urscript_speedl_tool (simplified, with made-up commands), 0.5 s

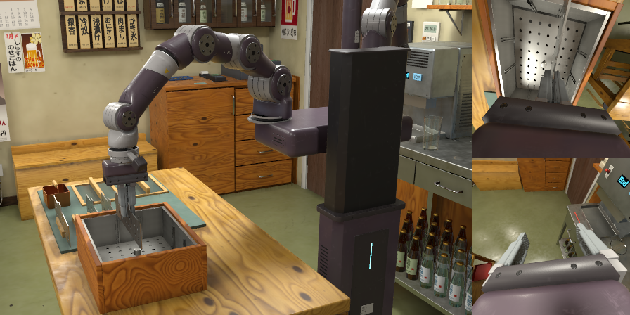R 536 284 2122, -17 50 85, 92 -24 32, 94. L -258 472 1192, 2 100 -4, -91 0 -40, 6. Base. Camera 1464, 0 28 96, 100 0 0

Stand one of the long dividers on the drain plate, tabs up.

right: speedl(in_tool([0.000, 0.000, 0.000, 0.00, 0.00, 0.00]), a=5)
right: rq_move(0)
left: speedl(in_tool([-0.008, -0.001, 0.029, 0.01, -0.06, 0.00]), a=5)
left: rq_move(255)
set_base([0.000, 0.000, 0.000])
